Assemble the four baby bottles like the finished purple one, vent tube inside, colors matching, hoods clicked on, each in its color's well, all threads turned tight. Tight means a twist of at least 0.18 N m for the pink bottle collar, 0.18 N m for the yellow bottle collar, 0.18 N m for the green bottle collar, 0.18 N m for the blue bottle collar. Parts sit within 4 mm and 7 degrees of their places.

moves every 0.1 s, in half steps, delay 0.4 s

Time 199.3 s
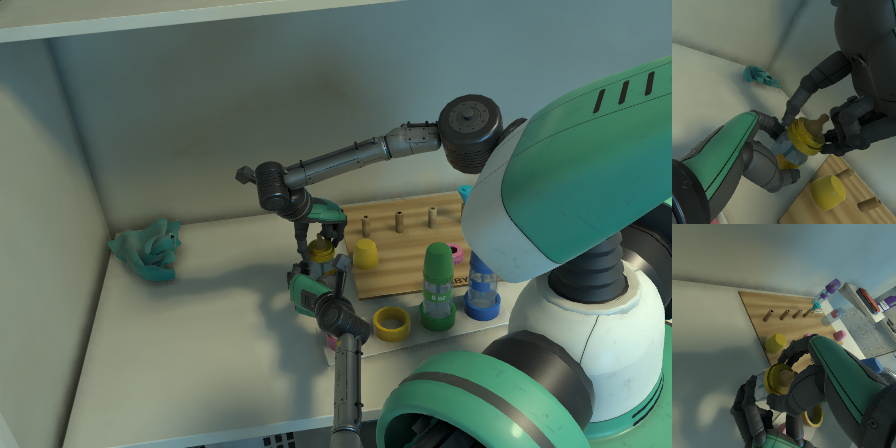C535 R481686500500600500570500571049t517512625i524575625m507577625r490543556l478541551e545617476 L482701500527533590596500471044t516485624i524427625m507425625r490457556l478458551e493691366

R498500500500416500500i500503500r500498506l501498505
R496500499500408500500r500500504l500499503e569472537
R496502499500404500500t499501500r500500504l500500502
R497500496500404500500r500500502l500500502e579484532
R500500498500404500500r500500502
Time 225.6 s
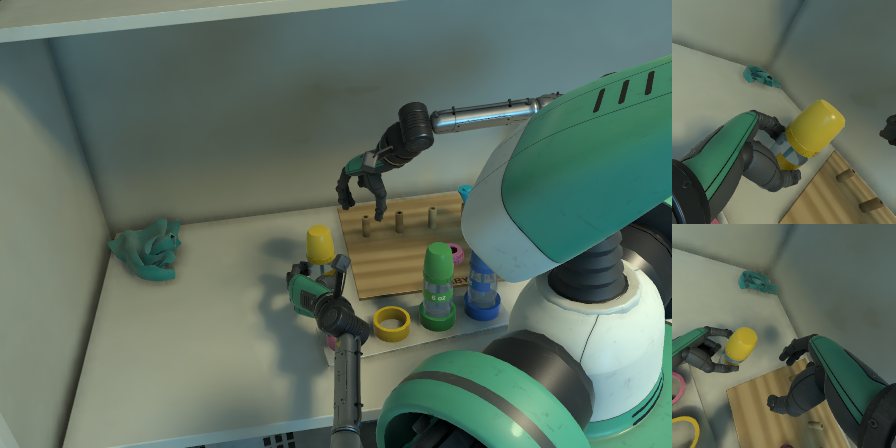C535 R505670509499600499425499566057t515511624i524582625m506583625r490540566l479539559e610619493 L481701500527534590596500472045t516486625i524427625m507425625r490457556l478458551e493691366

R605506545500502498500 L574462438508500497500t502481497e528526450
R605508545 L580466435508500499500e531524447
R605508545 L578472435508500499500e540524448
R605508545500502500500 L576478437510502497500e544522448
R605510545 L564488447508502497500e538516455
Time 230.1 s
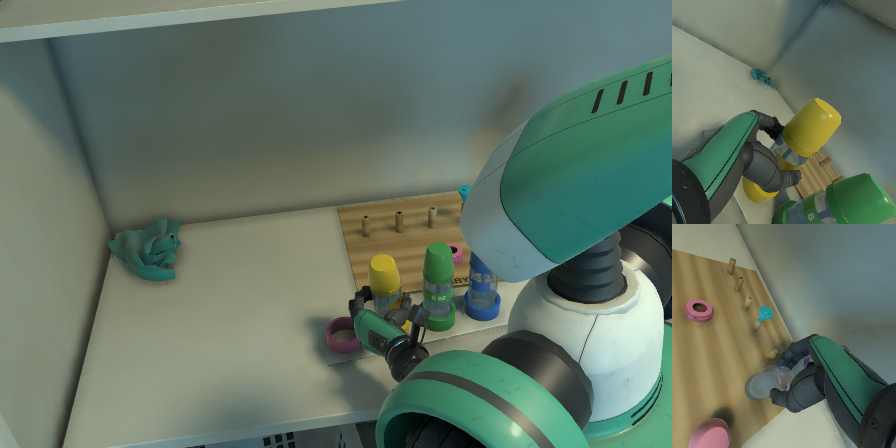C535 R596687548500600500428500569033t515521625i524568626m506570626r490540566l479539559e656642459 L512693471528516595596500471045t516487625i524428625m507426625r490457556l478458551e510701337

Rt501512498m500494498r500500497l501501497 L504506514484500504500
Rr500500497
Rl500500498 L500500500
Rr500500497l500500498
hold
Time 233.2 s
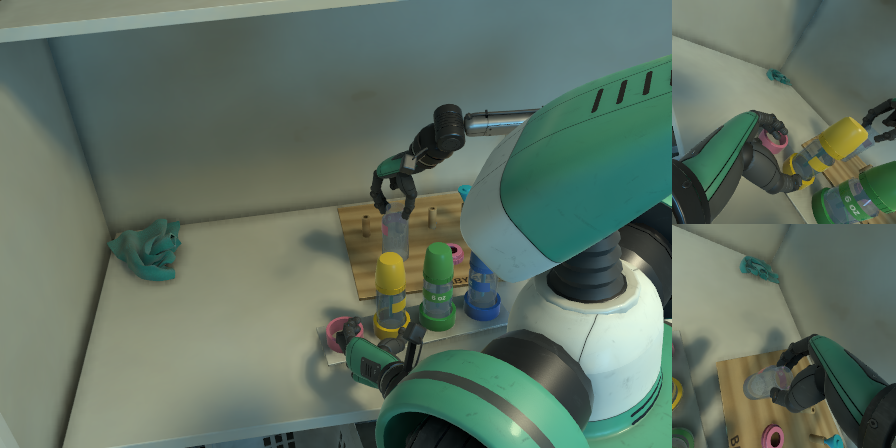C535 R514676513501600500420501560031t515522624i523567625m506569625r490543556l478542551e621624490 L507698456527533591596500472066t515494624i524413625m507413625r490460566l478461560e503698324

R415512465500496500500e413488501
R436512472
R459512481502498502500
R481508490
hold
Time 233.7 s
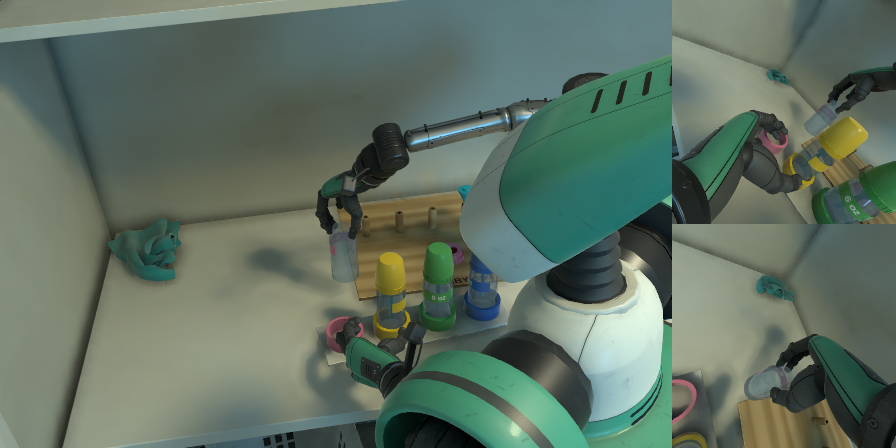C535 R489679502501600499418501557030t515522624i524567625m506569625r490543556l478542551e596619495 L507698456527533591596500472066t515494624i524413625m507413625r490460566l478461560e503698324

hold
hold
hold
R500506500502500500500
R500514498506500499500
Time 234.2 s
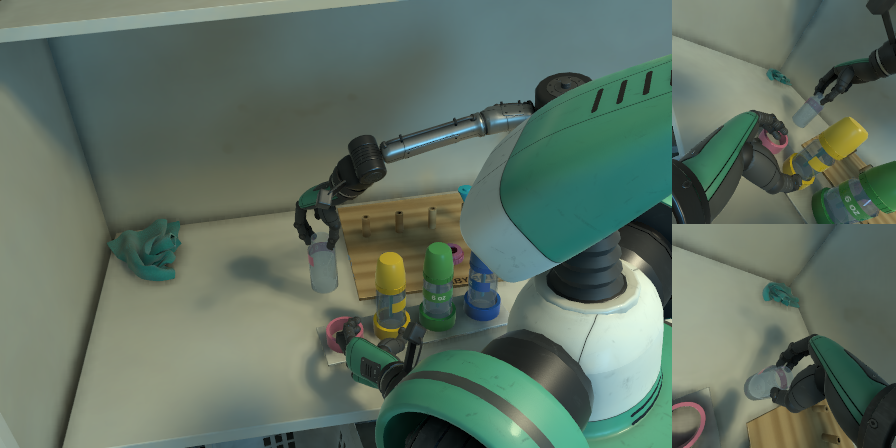C535 R481681499500600500417500556030t515522624i524567625m506569625r490543556l478542551e585618495 L507698456527533591596500472066t515494624i524413625m507413625r490460566l478461560e503698324

R500526498
R500532498t500513497i499495499m500493497
R500530500t500504499i500498499m500497499
R502522500t500499500i500501500m500501500
R502512500t500499500i500501500
Rt500499500i500502500m500502500
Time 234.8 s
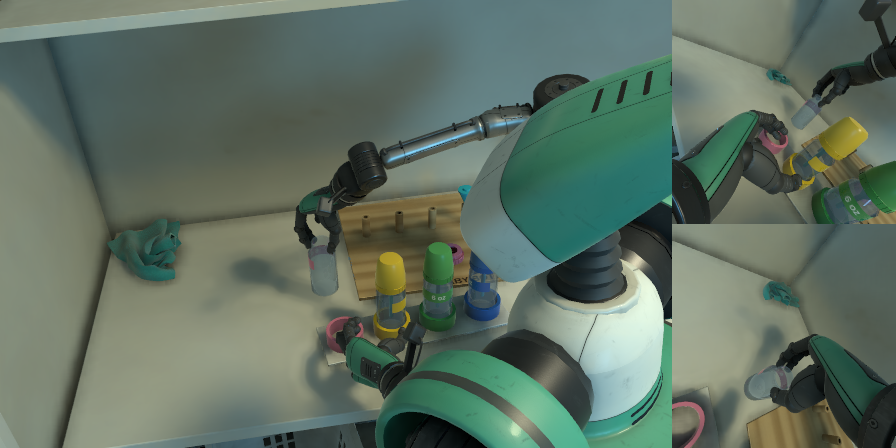C535 R481684499500600503417499556030t515522624i524567625m506569625r490543556l478542551e585619495 L507698456527533591596500472066t515494624i524413625m507413625r490460566l478461560e503698324

Rt500498500i500503500m500503500
Rt500494500i500508500m500507500r500499501l500499501
Ri500508500m500507500r500497503
Rt500497500i499506500r500498506l500499504
Rr500499504
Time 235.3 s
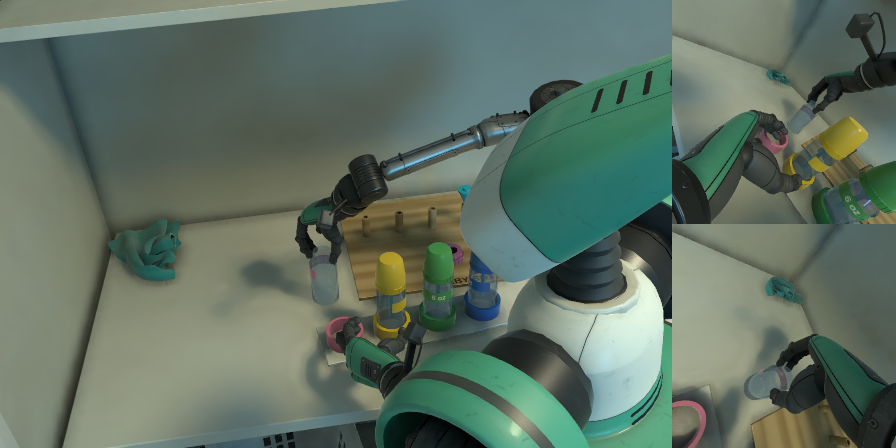C535 R481689499500600503417499556034t515520624i525568625m506571625r490543556l478542551e584621495 L507698456527533591596500472066t515494624i524413625m507413625r490460566l478461560e503698324

R500492500t500498500i499503500m500502500r500500503l501499506 L496498499t500504500i500496500m500496500
R502474502r500500502l501500503 L482490498e478494499
R511462509r500500502l500500503 L462484499m500496500
R533464524r500500502l500500502 L436484502
R558474541r500500502l501499502e561492502 L419490511i500499500
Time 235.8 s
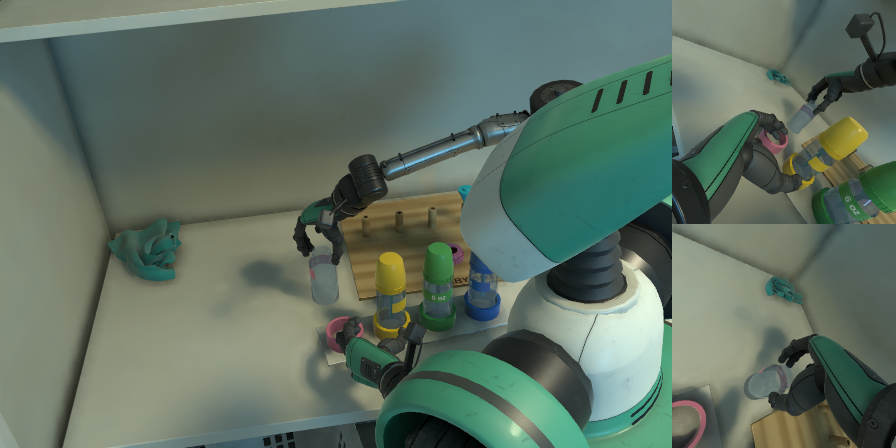C535 R481689499500600503417499556047t515515624i524577625m506578625r490540561l478540554e584621495 L507698456527533591596500472066t515494624i524413625m507413625r490460566l478461560e503698324

R578480556r500500502l501500501e581496499 L413496526
R589486563498502500500r500500502l501500501 L417500543
R591492565 L428502562498500502500e459488558
R592496567 L443506574e469488571
R592500567 L460512578e484494577
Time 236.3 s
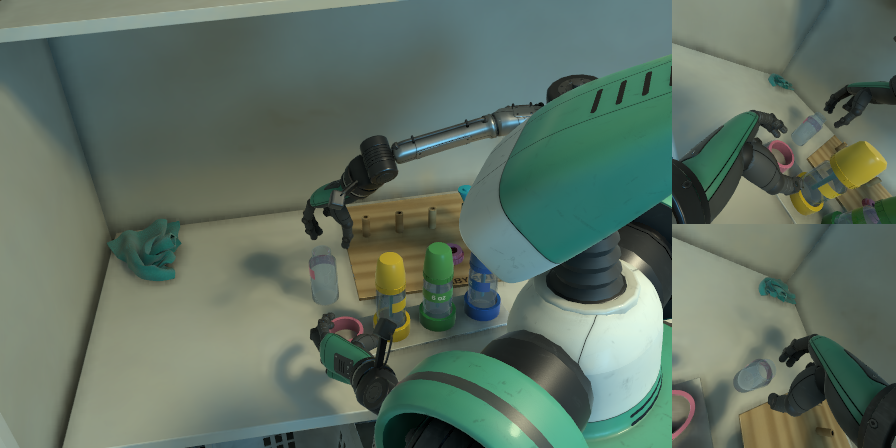C535 R487682504500600503417499556051t515513624i523580625m506580625r490540564l478540559e592619495 L495695457527533591596500472074t515497624i524409625m507409625r490460566l478461560e494695324

R591502565498500498500 L477516572e497498571
R592502567 L489518552498498500500
R592502567 L496514531
R593504564 L502510512
R591504565500502500500
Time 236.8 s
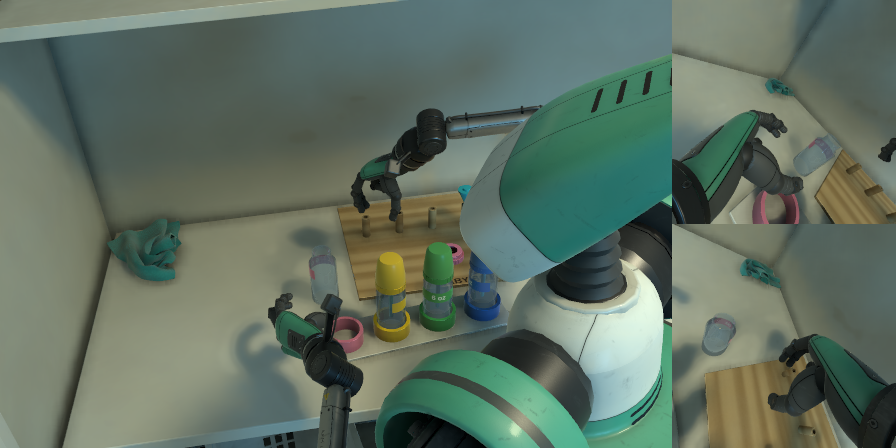C535 R511680521500600502418499557051t515513624i523580625m506580625r490540566l479539560e616623492 L477697473527533590596500471074t515498624i524409625m507408625r490460566l478461560e484692339

R591508565498502500500 L500500500
R589512565
R587514563
R576516554
R556514539
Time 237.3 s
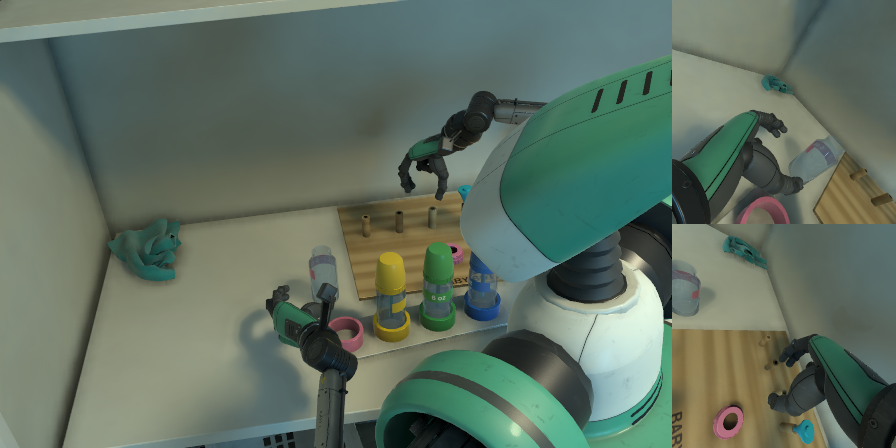C535 R536681539500600501418499557051t515513624i523580625m506580625r490540566l479539560e631628485 L476700481526534590596500472074t515498624i524409625m507408625r490460566l478461560e485693347

R535512524
R515508510500500498500
hold
hold
hold
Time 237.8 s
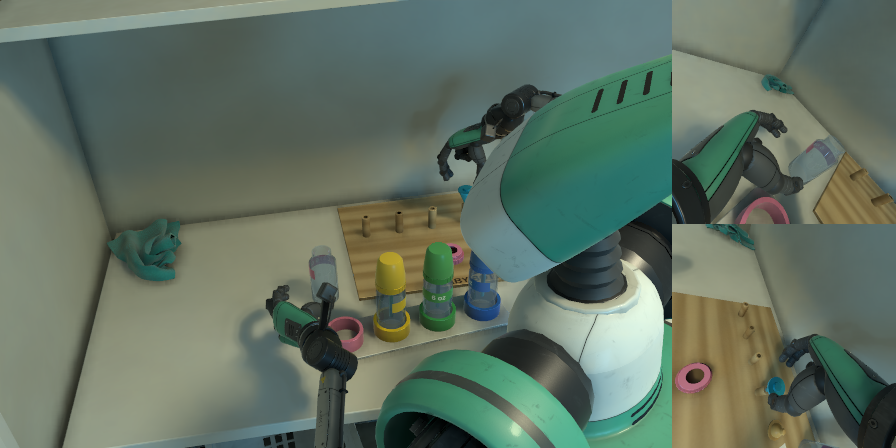C535 R557684554499600500418499558051t515513624i523580625m506580625r490540566l479539560e637630482 L475700481526534590596500472074t515498624i524409625m507408625r490460566l478461560e485692347

hold
R496508501
R494518501
R498524498
R500522498t500503500i500498500m500498500
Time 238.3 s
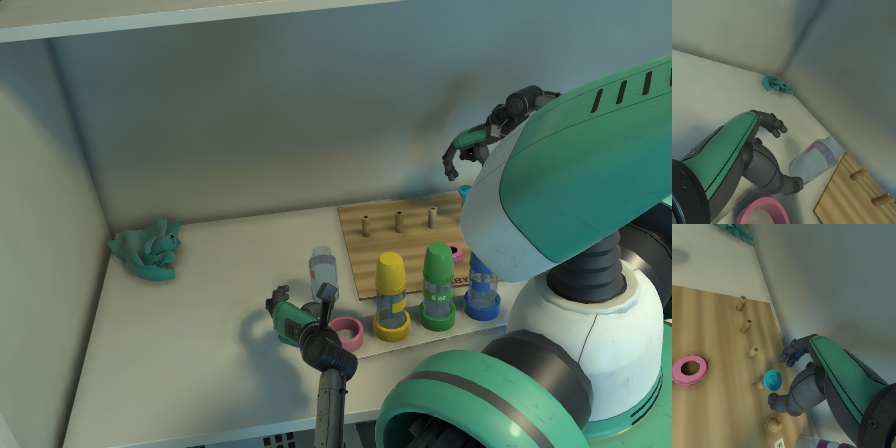C535 R559685555500600500418500558051t515513624i523580625m506580625r490540566l479539560e637630482 L475700481526534590596500472074t515498624i524409625m507408625r490460566l478461560e485693347

R500520500t500509500i500492500m500492500
R500516500t500512500i500489500m500488500
R500510500t500502500i500500501m501500500
Rt500505499i500498500m500498499r500500499l500500499
Rt501510498i500496499m500496499r500500497l500500497
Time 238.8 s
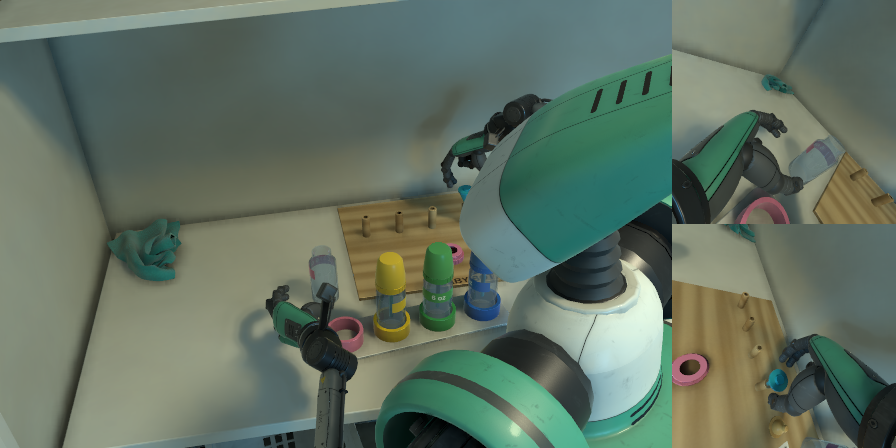C535 R558690555500600500418500558051t515514624i523579625m506579625r490540566l479539560e636630482 L475700481526534590596500472074t515498624i524409625m507408625r490460566l478461560e485693347

Rt501512498i500493499m500493499
Rr500500497
Ri500496499m500494498r500500497l501500498
Rt500509498m500493498l501501498
Rr500500497l501500498
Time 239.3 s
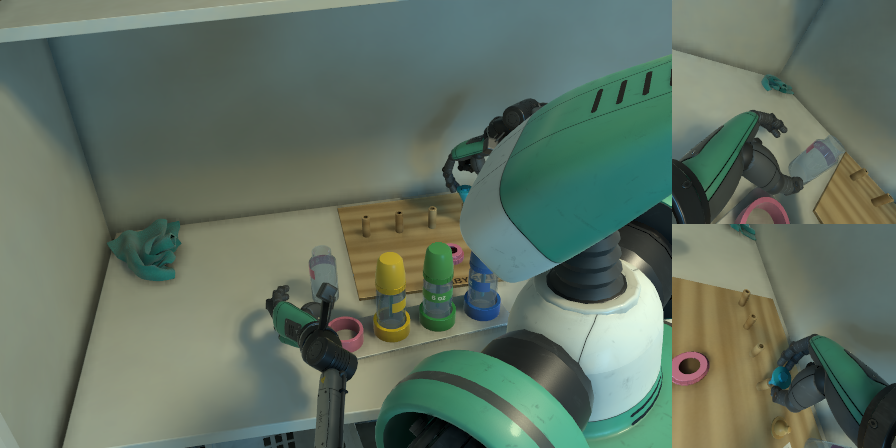C535 R558692555500600500418500558031t515525624i523570625m506572625r490540564l479540558e636630482 L475700481526534590596500472074t515498624i524409625m507408625r490460566l478461560e485693347

Rt500510498i499497500l500500498
Rr500501497l500500498
R500494500 L502500502
R500476500l500501498 L507500521
R502454500 L511502541
R502430500r499501499l500501498 L515500552
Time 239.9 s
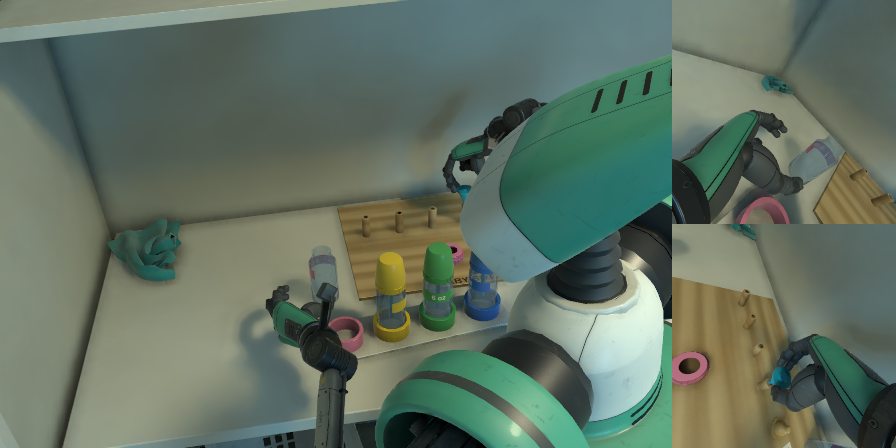C535 R558692555500600500418500558030t516525624i524569625m506571625r490540559l479540554e636630482 L475700481526534590596500472074t515498624i524409625m507408625r490460566l478461560e485693347

R498414498 L515500554
R487414490 L515500549500500498500
R471424480r500501499 L512500543t500496500i500504500m500503500e508490543
R451438464500500500500 L511500537t500494500i500506500m500505500
R431450451 L510498533t500494500i500506500m500505500
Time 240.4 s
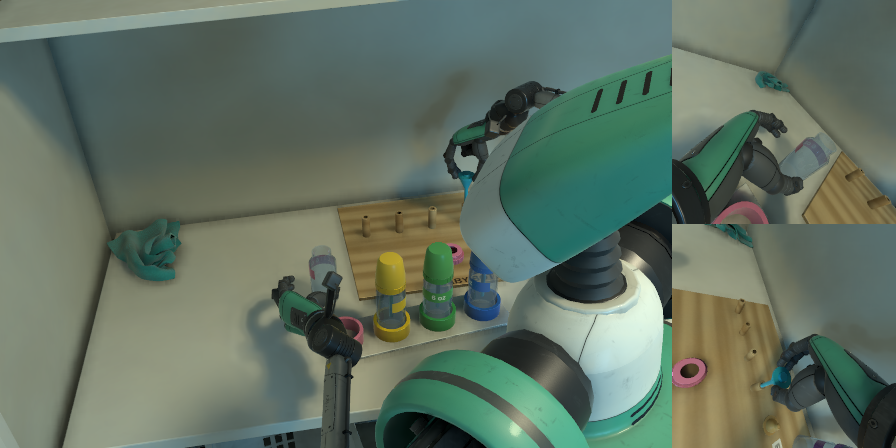C535 R558681555500600500418500558030t516525624i523569625m506571625r490541557l478541551e636630482 L478701490526534590596500472074t515498624i524409625m507408625r490460566l478461560e488693354

R420462444 L507500519t500495500i500506500m500505500
R417470440 Lt500495500i500506500m500505500
R415476439e468478518 Lt500495500i500505500m500505500e500500498
R415482439e462474519 Lt500496500i500505500m500505500
R415484439e458474520 Lt500496500i500505500m500505500
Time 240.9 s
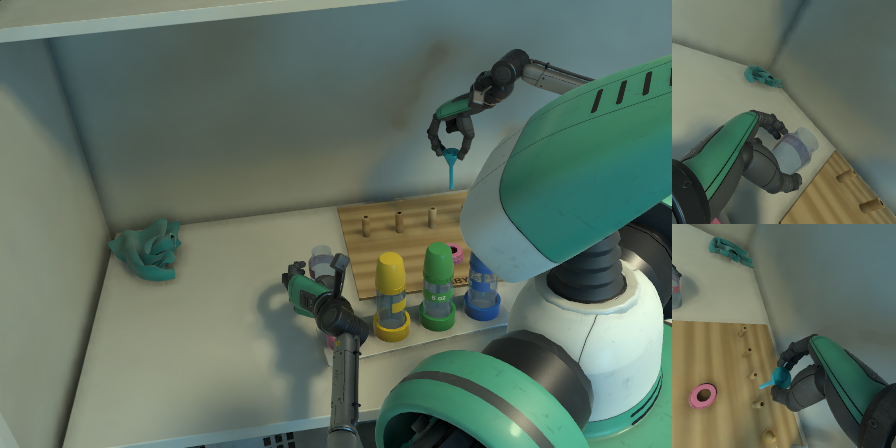C535 R546664547500600500418500558030t516525624i523569625m506571625r490542556l478541551e634628483 L481701501527534590596500472063t515492624i524415625m507413625r490460566l478461560e491691365

R415492437 Lt500496500i500505500m500505500
R413492439500498502500 L500498500t500501500i500499500m500505500
R413494439 Lt500492500i500503500m500503500
R413496439e436476517 Lt502474495i499511498m499510497r500500498l501500498
R415498437e431474513 Lt503458488i498520496m499518494r500500497
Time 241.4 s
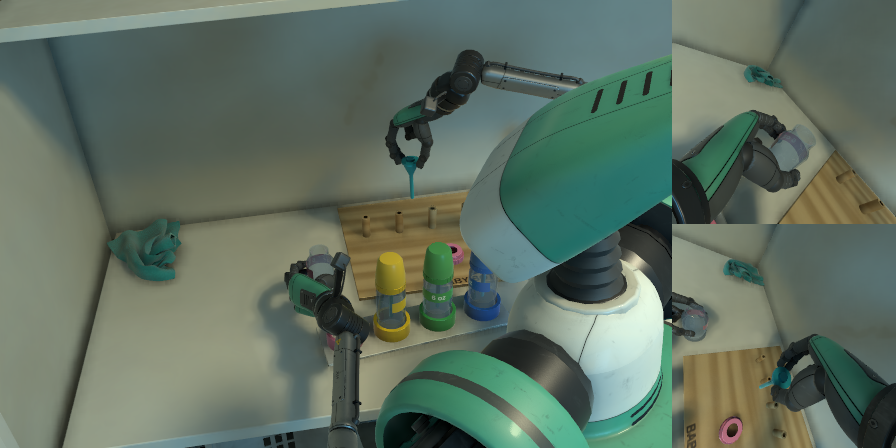C535 R524659530500600500418500558030t516525624i523569625m506571625r490542556l478541551e625622489 L481701501526534590596500472051t515487624i524422625m507421625r490460566l478461560e492690366

R415500437e427476510 Lt504456485i498522495m499521493l501499497
R415504439e424478506 Lt504456484i498525494m499524492r500500497
R418506442e426480502 Lr500500497l501500498
R426508447e427482498 Ll500500498
R446512459 Lr500500497l500500498
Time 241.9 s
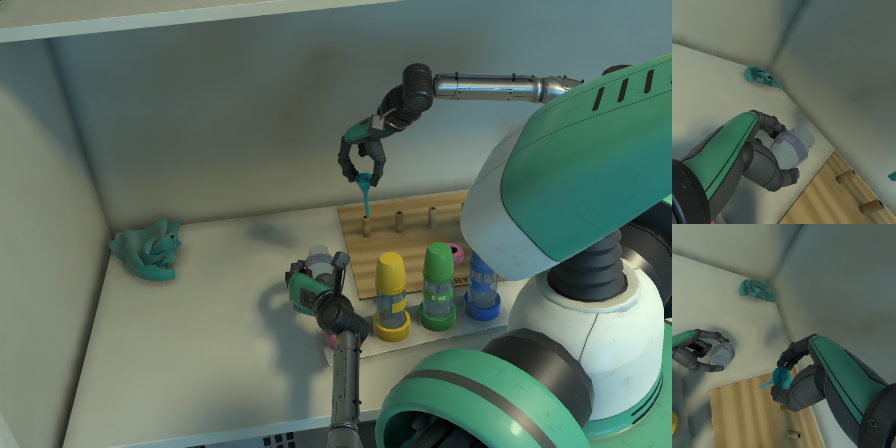C535 R500658514500600500418500557030t516525624i523569625m506571625r490542556l478541551e608616493 L481701501526534590596500472046t515483624i524423625m506422625r490460564l479461558e492690366

R464512472500498502500
R482508488 Lr500499497l500499498
R496502497
hold
L500500500r499499498l500499498
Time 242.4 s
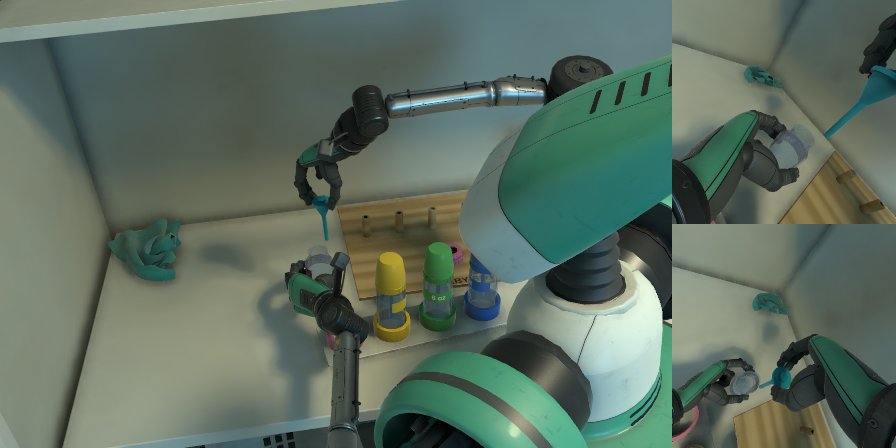C535 R482660500500600500418500557030t516525624i523569625m506571625r490542556l478541551e589611494 L481701501526534590596500472045t515483624i524424625m506422625r490460560l479460555e492690366

hold
hold
R496506499500500502500 Lr500498499
R490516499501500504500
R492530499
R498546500
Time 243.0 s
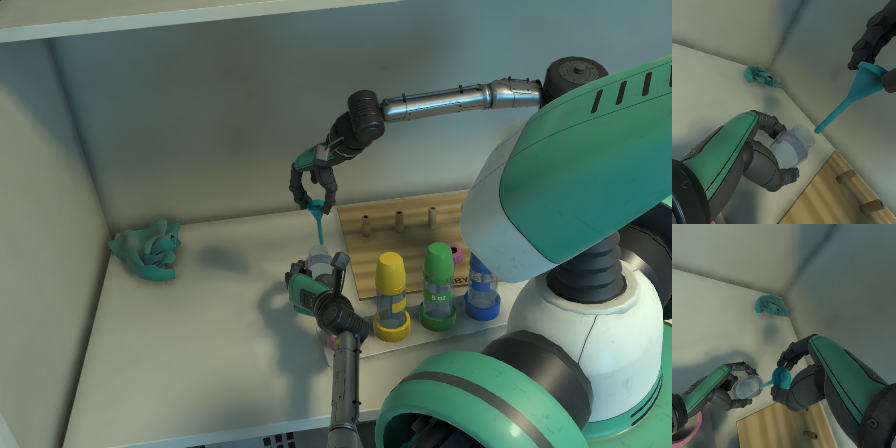C535 R480661499500600500417499556030t516525624i523569625m506571625r490542556l478541551e587611494 L481701501526534590596500472045t515483624i524424625m506422625r490458556l478458551e492690366

R500562500t499510498i500497499r500501500
R500574500e492520503
R500572500
R500560500t500507499i500498500m500495499
R502542498t500502500i500499500m500498500
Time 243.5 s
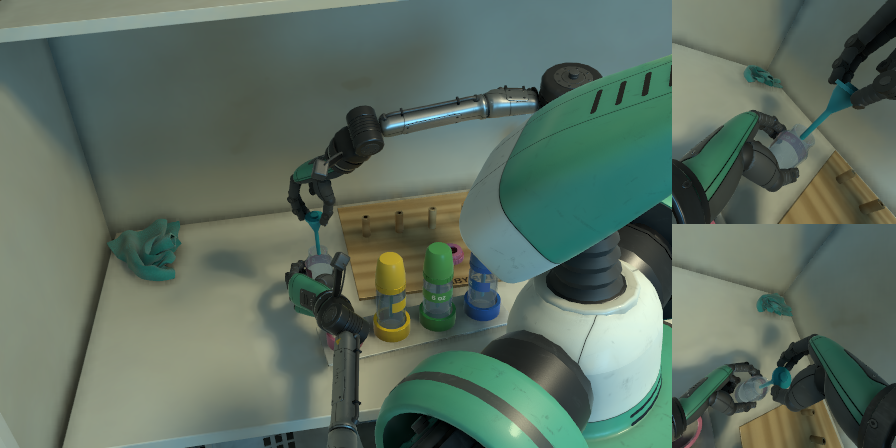C535 R479669499498600500417498556030t516525624i523569625m506571625r490542556l478541551e586614494 L481701501526534590596500472045t515483624i524424625m506422625r490457556l478458551e492690366

R500526500t500499500i500501500m500501500
R500512500i500502500m500501500
Rt500499500i500502500m500502500
Rt500498500i500503500m500502500
Rt500494500i500506500m500506500r500499501l500499501
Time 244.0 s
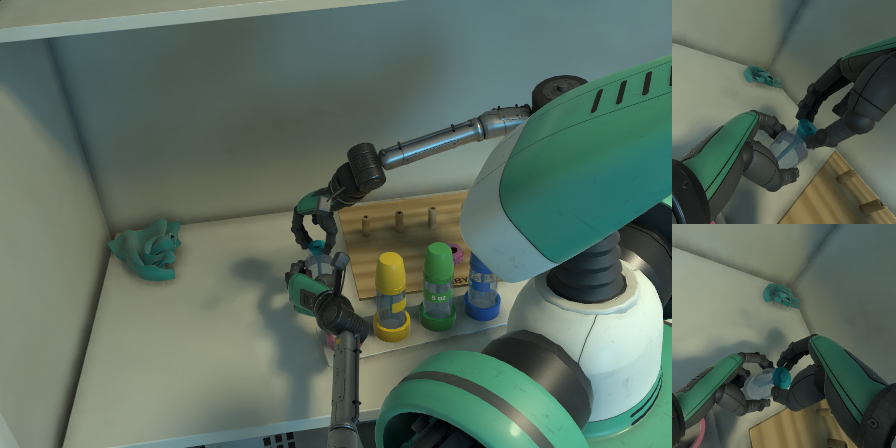C535 R479685499498600500417498556031t515524624i524569625m506571625r490543556l478541551e584619495 L481701501526534590596500472045t515483624i524424625m506422625r490457556l478458551e492690366

Rt500493500i500506500r500499502l501498503
R502492500m500503500r500497504l500498505
R502476502i500502500r500498506 L500506500
R513466508t501506500i500495500m500495500r500499507l500500506 L500510500
R535472522i500495500m500490500 L500514500
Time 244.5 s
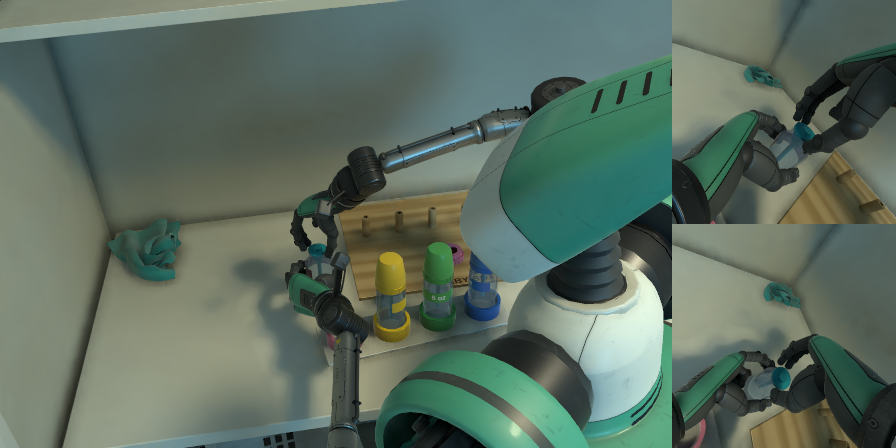C535 R479686499498600500417498556041t514520624i524574625m507577625r490542557l478541551e584620495 L481701501526534590596500472045t515483624i524424625m506422625r490457556l478458551e492690366

R558484539m500495500r500500503 L500516500
R578496554500502498500t500504500i500496500m500495500e577500500
R589504561t500504500i500496500m500497500
R593508562t500501500i499500500m500498500
R595514562t500506499i499498500m500496499r500500499l501500499
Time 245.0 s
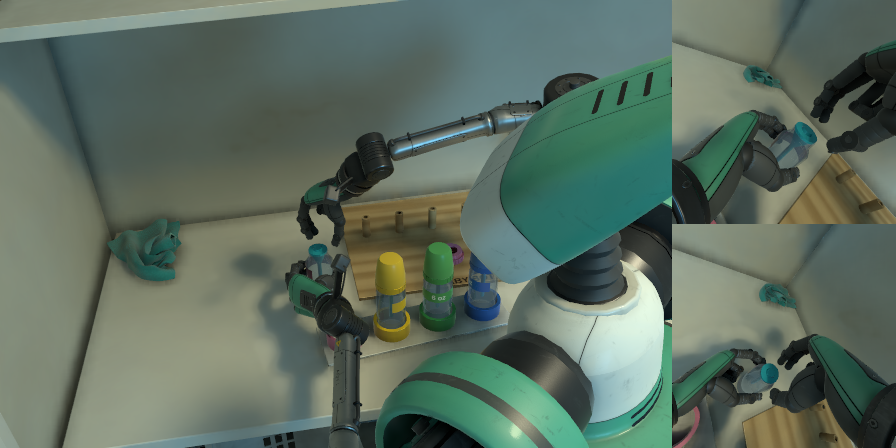C535 R484680502498600501418498556036t515521624i524573625m507572625r490540565l478539559e589619495 L481701501526533591596500472045t516483624i525424625m506422625r490457556l478458551e492691366

R595514564t499500500i500501500m500499500r500500501l501500500
R595516564498502498500t500504499i500498500m500498499r500500499l500500499
R593516562t500498500i501501500m500501500r500500501l500500501
R593516562500502498500t500499500i500498500
R593518562
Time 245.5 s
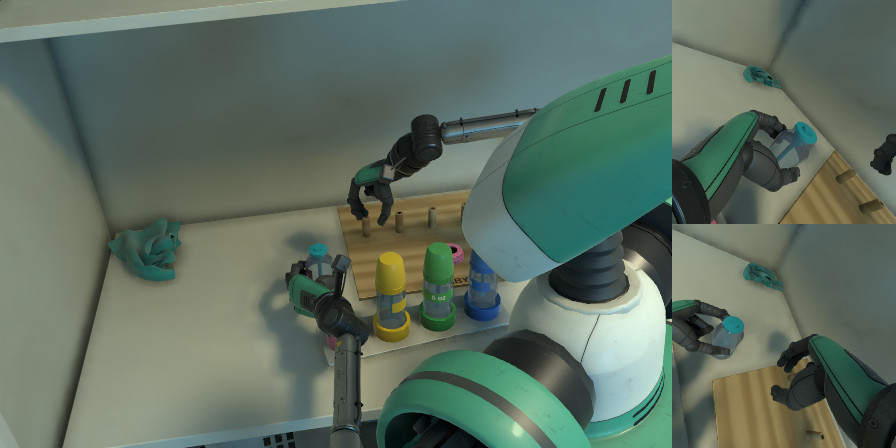C535 R508681518498600501418498557027t515527624i523569625m506567625r490540565l479539559e611622493 L481701501526533591596501472045t517483624i525424625m506422625r490457556l478458551e493690366

R593520562
R593522562
R591522563500502498500
R591522563 Lt501457484i496525493m499524492
R591522563e520512483
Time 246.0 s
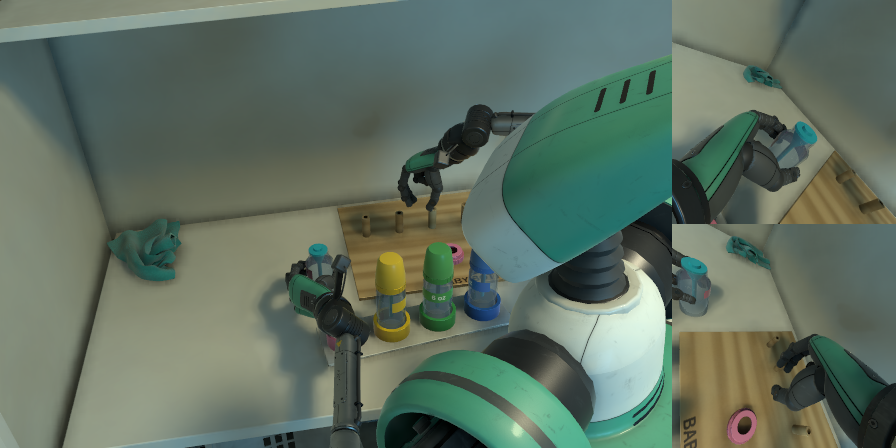C535 R534685534499600500419499558027t515526624i523568625m507568625r490540566l479539560e630628486 L481701501526533591596501472045t517483624i525424625m506422625r490457556l478458551e493690366

R593526562500500498500e515512488
R591528561e507508493
R586526557e502502498
R575526551500502498500e496500503
R556526539e493500505
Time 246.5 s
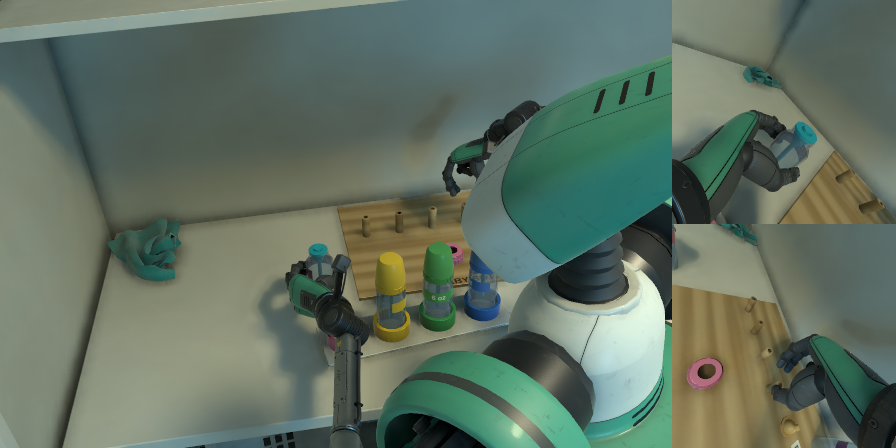C535 R559691551499600500419499559027t515526624i523567625m507568625r490540566l479539560e639631480 L481701501526533591596501472045t516483624i524424625m507422625r490457556l478458551e493691366

R534520526
R514510512
hold
hold
hold
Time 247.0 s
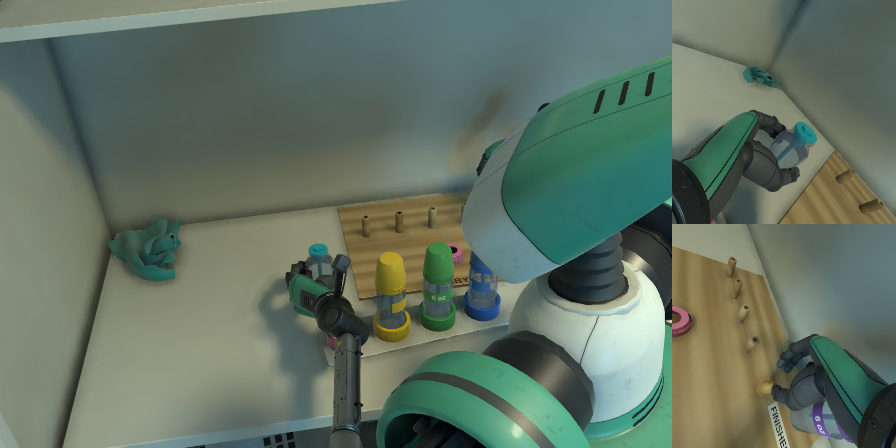C535 R578698563500600500420500560027t515526624i523567625m507568625r490540566l479539560e639632480 L481701501526533591596501472045t516483624i524424625m507422625r490457556l478458551e493691366

hold
hold
hold
R498502502
R498504502
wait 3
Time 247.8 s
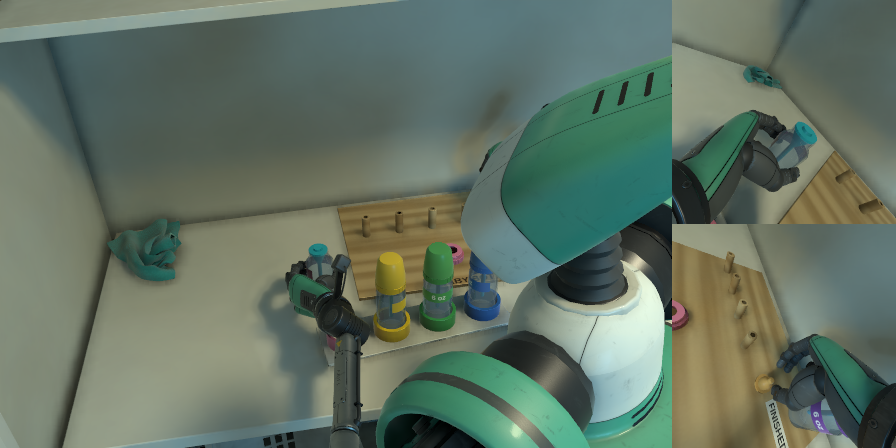C535 R579698564500600500420500560027t515526624i523567625m507568625r490540566l479539560e639632480 L481701501526533591596501472045t516483624i524424625m507422625r490457556l478458551e493691366

R500510498
R501520494
R501526494
R500528498t500502500i500498500m500498500
R500526500t500504500i500496500m500496500
R500520502i500496500
